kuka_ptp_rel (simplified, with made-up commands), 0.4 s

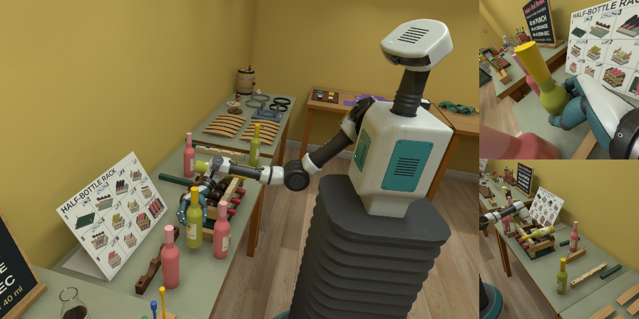R joints 32 1 66 59 -72 -4, 575 -36 147, -24 78 -58, 95 30 0, 50, tips 14 14 124, 20 78 125, 4 80 125, -13 77 122, -28 75 109. Torso joints 441. Base. Camera 406 839 902, 2 -88 -48, -99 -7 7

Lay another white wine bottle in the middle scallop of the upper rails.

PTP_REL {A1 -0.69, A2 0.36, A3 2.78, A4 -0.13, A5 -1.28, A6 -0.18}
GRIP(36.0)
